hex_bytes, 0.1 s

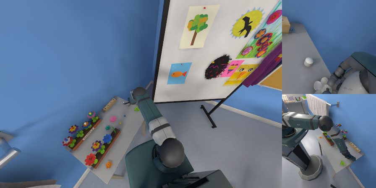R -153 950 688, -20 98 -3, -13 0 99, 4, tips 18 33 106, 18 60 107, 7 44 70. Base. Camera 962, 0 74 67, 100 0 0

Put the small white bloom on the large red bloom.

89275279180D8037C7FFE8008008008007EA8068008007ED800800800
